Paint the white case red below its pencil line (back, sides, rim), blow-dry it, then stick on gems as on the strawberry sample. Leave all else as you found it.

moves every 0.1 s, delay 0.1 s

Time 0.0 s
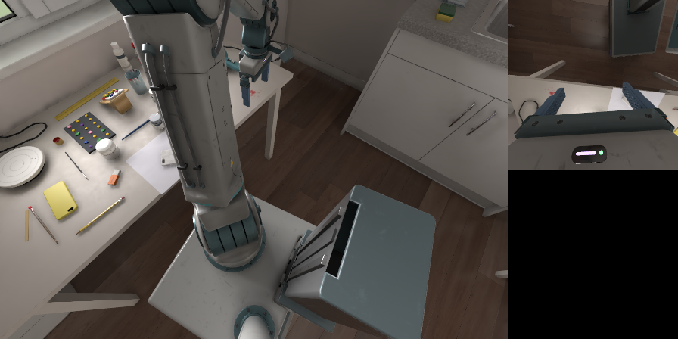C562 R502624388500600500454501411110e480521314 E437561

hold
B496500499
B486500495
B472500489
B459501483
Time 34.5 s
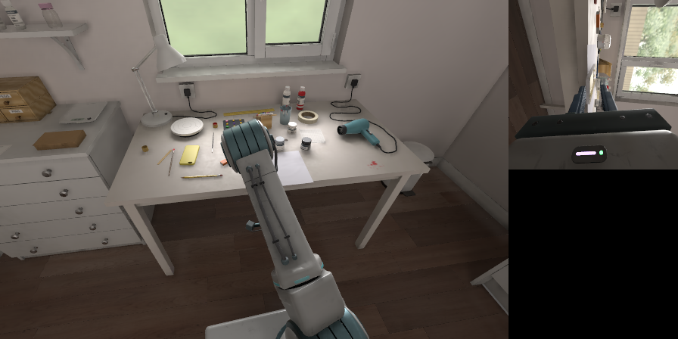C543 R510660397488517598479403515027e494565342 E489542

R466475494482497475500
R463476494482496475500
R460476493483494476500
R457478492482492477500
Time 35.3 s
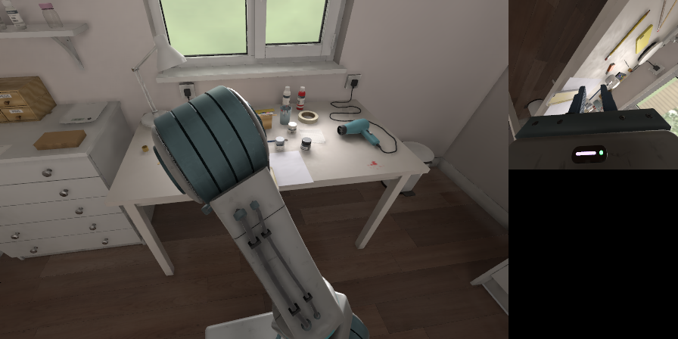C543 R478643393497564577423450539027e489535298 E489542

R443502490483482482500
R442502490483481484500
R443502490483481485500e461531484
R445502489483481487500e474524498
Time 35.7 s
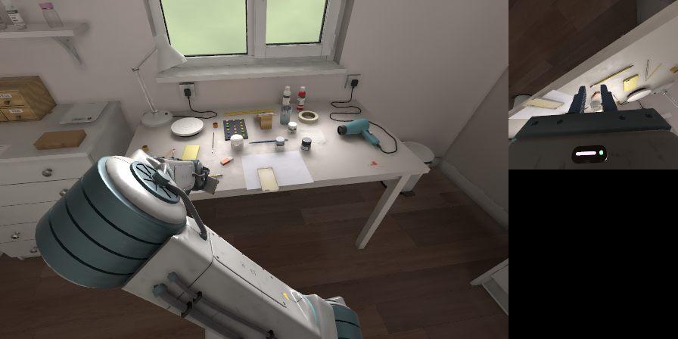C543 R451644388498583556404483522027e464548282 E489542

R444503489483480489500e483519510
R444503490483479492500e490515519
R446503490484480494500
R457502492487484496500
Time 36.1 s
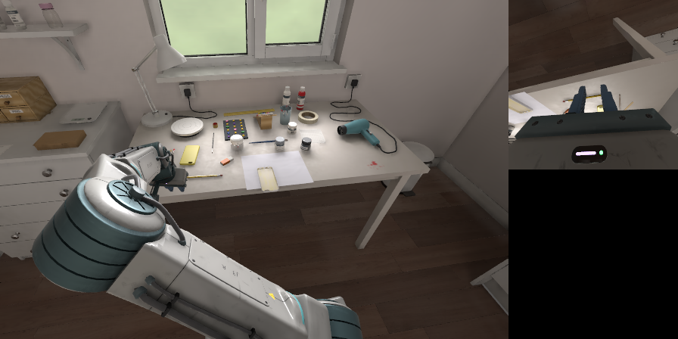C543 R430645384497593537400497499027e459554285 E489542

R471500494491489498500
R486500497495495499500
R495500499
hold
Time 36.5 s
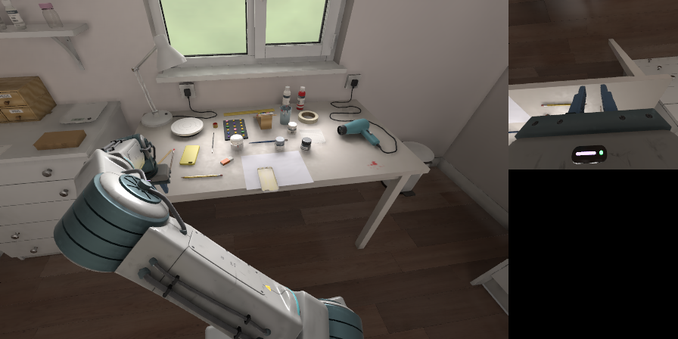C543 R420645382497597526401501486027e457559292 E489542

hold
hold
hold
B503500500
B511500500
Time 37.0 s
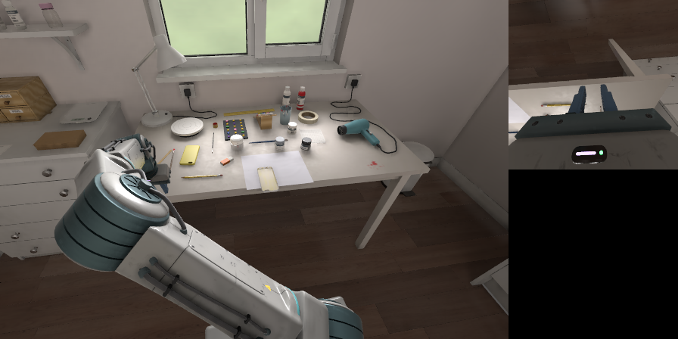C543 R420645382497597526401500486027e457559293 E489542

B522500500
B534500500
B545500500
B554500500
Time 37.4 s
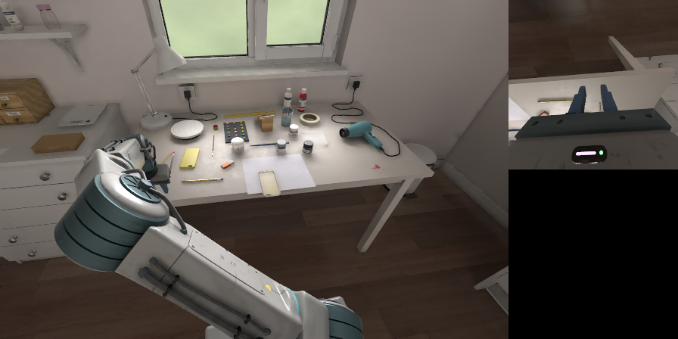C543 R420645382496597526401500486027e457559293 E489542

B560500500
B565500500
B568500500
B569500500
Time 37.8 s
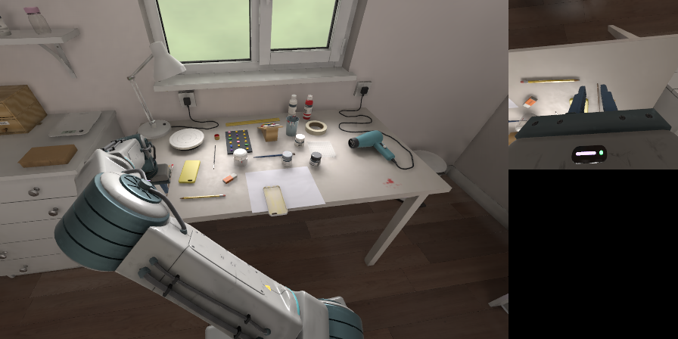C543 R420645382497597526401500486027e457559292 E489542

B566500500
B562500500
B556500500
B548500500
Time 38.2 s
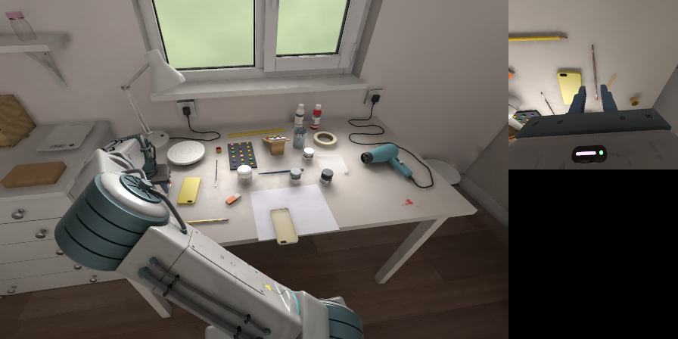C543 R420645382497597526401500486027e457559292 E489542

B538500500
B527500500
B515500500
hold
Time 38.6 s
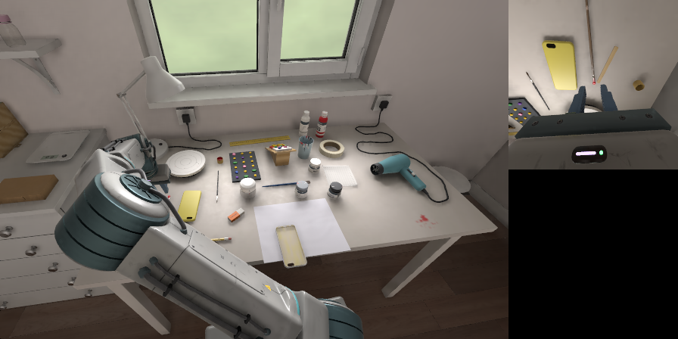C543 R420645382497597525401500486027e457559292 E489542

hold
hold
hold
hold
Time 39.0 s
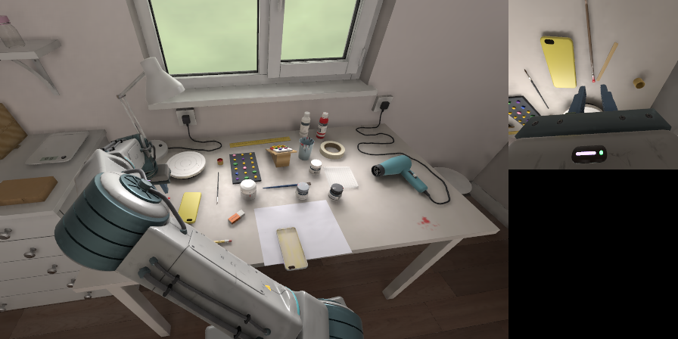C543 R420645382497597526401500486027e457559292 E489542

hold
R500503497503500500497
R501507494507500501500
R502512489512500502500
